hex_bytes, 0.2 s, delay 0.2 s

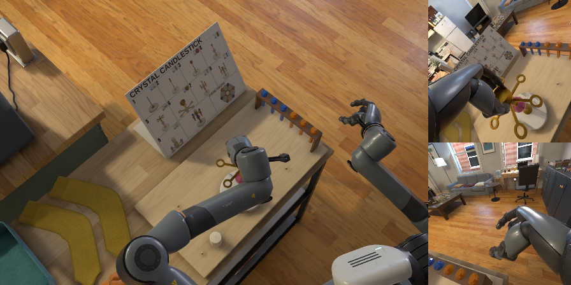R 383 1213 745, -48 72 50, 72 0 69, 29, tips 17 15 124, 26 78 125, 6 43 74, -13 41 66. L 41 1167 560, 1 100 -2, 34 -2 -94, 40, tips 18 -17 124, 26 -74 125, 6 -73 125, -13 -42 57. Camera 2229, -3 88 47, 100 4 0

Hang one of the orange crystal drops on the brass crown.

7FF8007FF800800800B268008008008008008008008008008008008008077FB7F280C804C1DBDD7EE8027F68008008008008008007FD7E97EE
